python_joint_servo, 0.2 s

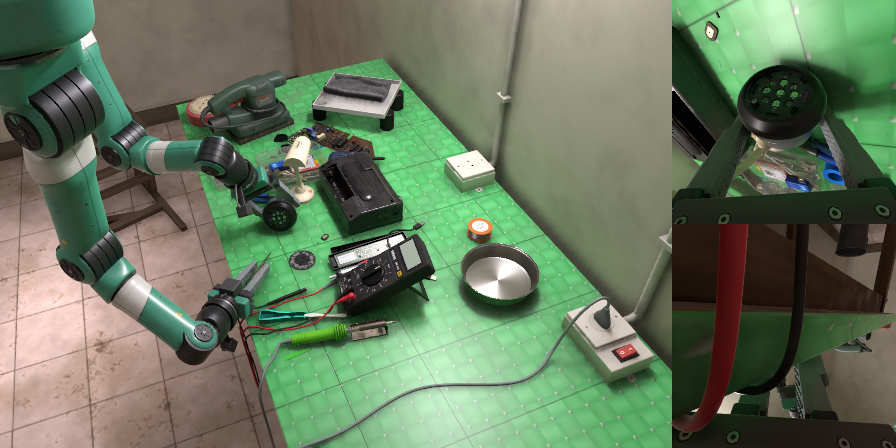R joints 47 -19 78 -104 89 58, 234 -103 11, 63 75 -22, -76 64 0, 17. L joints -45 4 102 153 92 -61, 323 33 35, 48 16 -86, -87 24 -44, 69. Torso joints 255. Base. Camera 138 -986 923, 22 70 -68, 94 -34 -5
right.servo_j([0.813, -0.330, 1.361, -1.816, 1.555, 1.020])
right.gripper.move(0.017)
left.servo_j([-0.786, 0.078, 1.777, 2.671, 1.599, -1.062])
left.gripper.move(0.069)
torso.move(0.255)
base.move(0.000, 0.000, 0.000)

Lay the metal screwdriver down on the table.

right.servo_j([0.820, -0.365, 1.470, -1.820, 1.578, 1.090])
left.servo_j([-0.787, 0.079, 1.765, 2.676, 1.597, -1.060])
left.gripper.move(0.060)
